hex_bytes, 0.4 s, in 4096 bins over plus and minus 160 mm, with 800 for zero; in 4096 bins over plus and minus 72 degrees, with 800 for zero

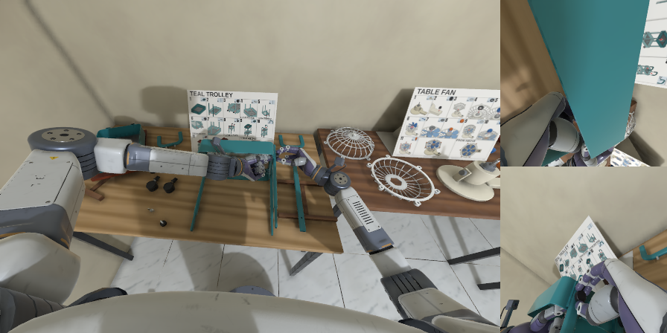R 112 457 448, -100 0 6, 6 -7 100, 14, tips 11 32 124, 24 61 125, 6 62 125, -10 41 57, -22 41 52. L 68 462 435, 92 -3 40, 7 -97 -23, 0, tips 17 -40 124, 16 -53 126, 6 -45 64, -10 -43 57, -22 -42 52. Base. Head 5 49. Camera 618, 0 76 65, 100 0 0

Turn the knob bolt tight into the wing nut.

8077F6805805802B70FF78008008007FE7F17FF7F77F17F77F58127F07FC80D7F6800800800800800800FFF8057DA7F380E81E7F18007F37F5800800800800800800800800800800800
